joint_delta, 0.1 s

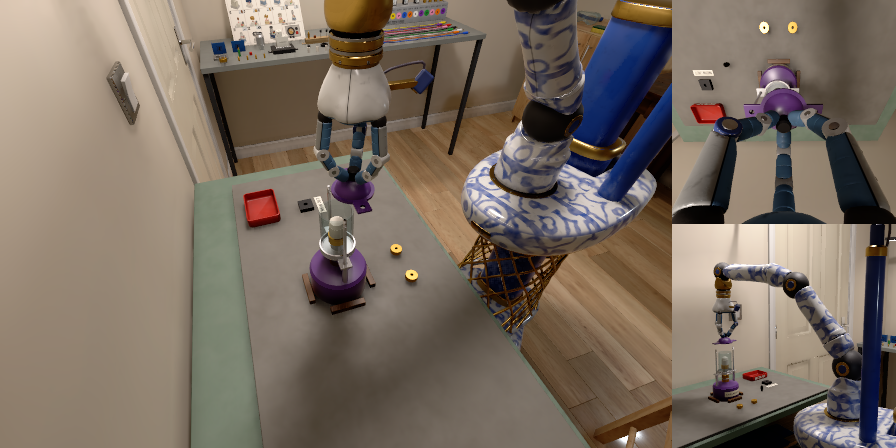R joints 2 32 8 56 -4 92 -42, 591 18 295, 1 0 -100, 69 72 1, 12, tips 0 -15 146, 12 7 146, -12 7 146. Torso joints 529. Base. Camera 804 342 567, -35 -62 -70, -86 51 -2

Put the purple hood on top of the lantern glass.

R511535496439496524481488t500515492i480489487m519489487 B500500500
